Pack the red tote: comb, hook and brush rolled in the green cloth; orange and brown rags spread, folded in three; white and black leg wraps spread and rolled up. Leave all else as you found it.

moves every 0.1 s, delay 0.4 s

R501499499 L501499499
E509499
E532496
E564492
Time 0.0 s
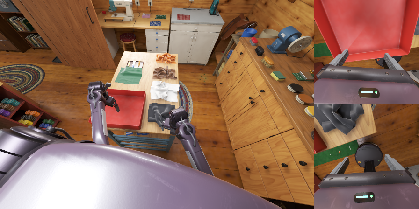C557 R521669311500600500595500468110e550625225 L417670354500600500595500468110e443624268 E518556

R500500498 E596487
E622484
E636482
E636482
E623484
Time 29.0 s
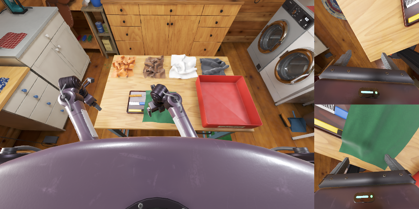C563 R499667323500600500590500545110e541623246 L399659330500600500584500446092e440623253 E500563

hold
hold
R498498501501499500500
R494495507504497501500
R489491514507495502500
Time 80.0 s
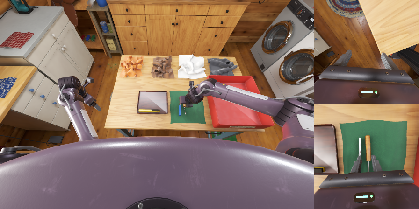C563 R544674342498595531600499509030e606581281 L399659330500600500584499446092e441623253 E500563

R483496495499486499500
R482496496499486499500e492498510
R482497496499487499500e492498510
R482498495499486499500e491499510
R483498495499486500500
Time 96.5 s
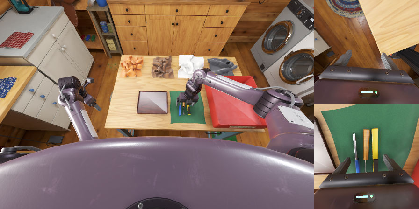C564 R546681340500600500600500499098e595585290 L399660330500600500584499446092e441623252 E500563

R502499499
R502499500500500500497
hold
R501499499500500500497
R502499499
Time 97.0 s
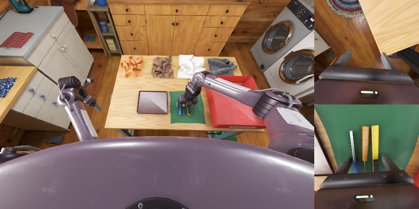C564 R547684339500600500600500499092e595585290 L399659330500600500584499446092e441623252 E500563

R502499499500500500497
hold
R501499499500500500497
R502499499
R501499499501500500497
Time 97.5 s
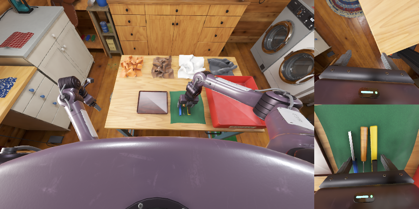C564 R548684339500600500600500499083e595585290 L399659330500600500584499446092e441623252 E500563

R500500499
R500500498500500500497
hold
R500499499500500500497
hold
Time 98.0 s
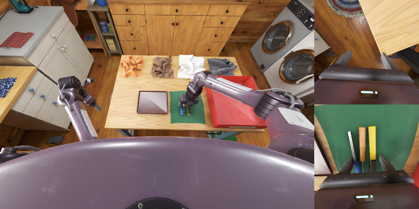C564 R548684339500600500600500499077e596585289 L399659330500600500584499446092e441623252 E500563

R500499499500500500497
hold
R500499499500500500497
hold
hold
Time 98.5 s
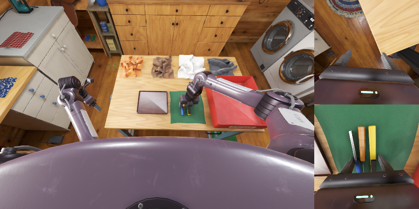C564 R548684339500600500600500499068e596585289 L399659330500600500584499446092e441623252 E500563

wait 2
R499494499
R499486499
R499482500500500500497e503491504
R499483499500500500494
R491486500
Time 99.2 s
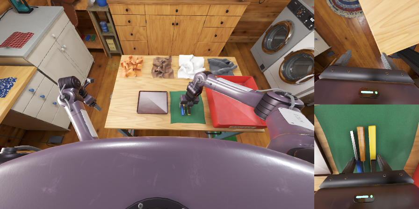C564 R548684339500600500600500499065e596585289 L399659330500600500584499446092e441623252 E500563

R480491500
R473495501
R472498501500500499494
R472500501
R474503501500500500494
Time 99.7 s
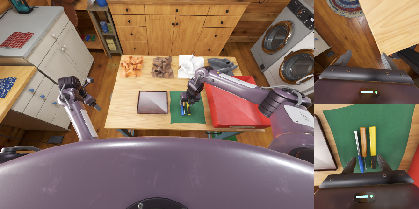C563 R545675339499600500600501499062e595582292 L399659330500600500584499446092e440623253 E500563

R477509500
R481515500500500500494
R488511500
hold
R500500499
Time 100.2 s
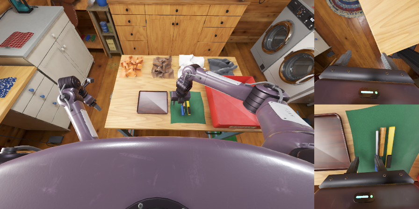C564 R530676341500600500600500499047e584585297 L399659330500600500584499446092e441623252 E500563

hold
hold
hold
R500502499
R501505499
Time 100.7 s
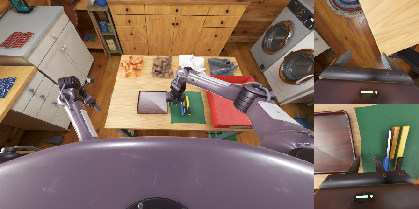C564 R526680341500600500600500499041e581587298 L399659330500600500584499446092e441623252 E500563

R501507499
R500507499
R500507498
R501507498
R501504499
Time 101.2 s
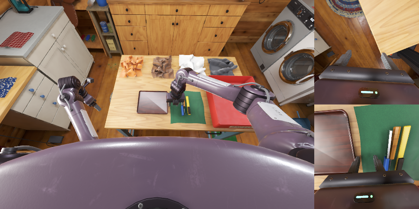C564 R526682341500600500600500499041e580587297 L399659330500600500584499446092e441623252 E500563

hold
R501500500500500501494
hold
R501501499
hold
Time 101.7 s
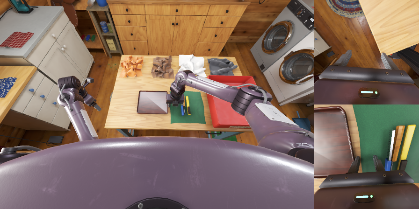C563 R526685341500600500600500499041e580589297 L399659330500600500584499446092e441623253 E500563

hold
hold
R501501499500501500494
hold
hold
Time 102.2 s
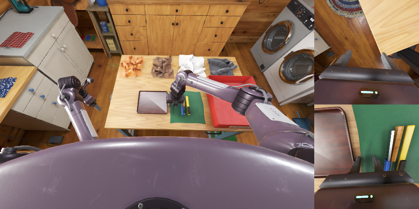C563 R526685341500600500600500499035e580588297 L399659330500600500584499446092e441623253 E500563

hold
R501500499500500500495
hold
R501501499
hold
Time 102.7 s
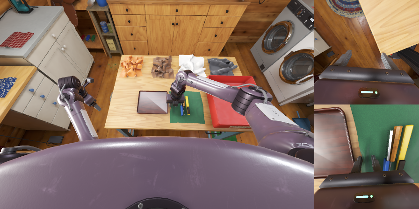C563 R527685341500600500600500499029e580588297 L399659330500600500584499446092e441623253 E500563

R502500498500500501495
hold
R501501499
hold
R501501499500500500495
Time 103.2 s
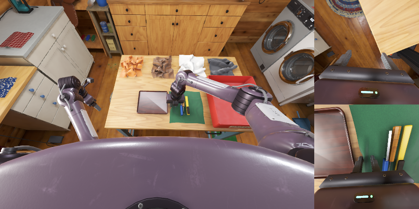C563 R527685341500600500600500499019e580588297 L399659330500600500584499446092e441623253 E500563

hold
R501501499
hold
R501501499500500500496
R502501499
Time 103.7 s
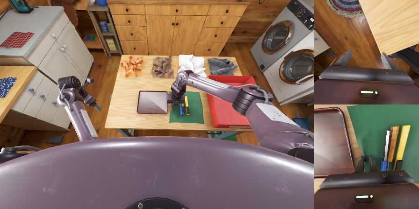C563 R527685341500600500600500499014e580588297 L399659330500600500584499446092e441623253 E500563

hold
hold
R501501499500500500497
hold
R502501499500500500497
hold
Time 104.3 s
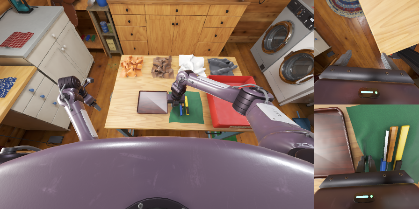C563 R527685341500600500600500499010e581588297 L399659330500600500584499446092e441623253 E500563

hold
R502501498
hold
R502501499500500500504
R501501499
hold
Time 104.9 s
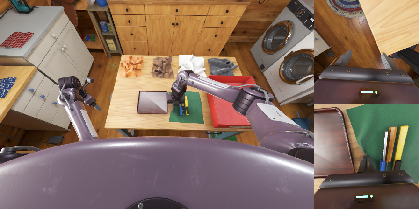C563 R528685341500600500600500499002e581588297 L399659330500600500584499446092e441623253 E500563

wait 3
R502495498500500503500
R503490498500500506500
R503487499500500508500e517493495
R504487499500500508500
R505487499500500507500
R506488499500500507500
